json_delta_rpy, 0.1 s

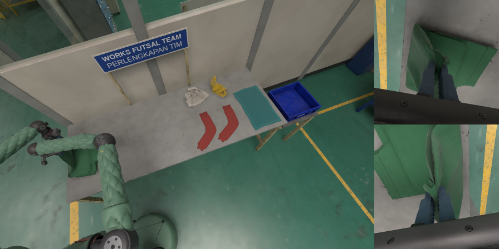R 819 267 1030, 17 0 -99, 0 100 0, 9. L 950 267 1030, -5 0 -100, 0 -100 0, 8. Base. Camera 93 -633 2160, 46 -8 -88, -33 -94 -9

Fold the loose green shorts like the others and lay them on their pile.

{"right": {"position": {"x": 0.1, "y": -7.5, "z": -8.0}, "grip": 0.05}, "left": {"position": {"x": 0.2, "y": -7.6, "z": -8.7}, "grip": 0.04}}
